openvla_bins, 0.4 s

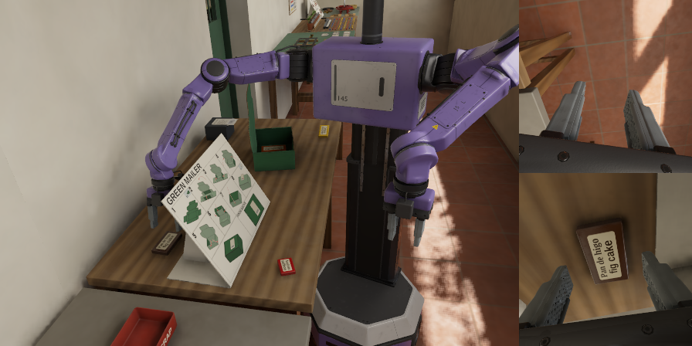R -290 162 1250, 1 96 27, 95 7 -31, 78. L 330 143 911, 9 87 48, 85 18 -49, 45. Base. Camera 781, -8 -87 -48

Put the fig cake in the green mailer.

128 128 128 128 128 128 213 128 128 128 128 128 128 122 128 128 128
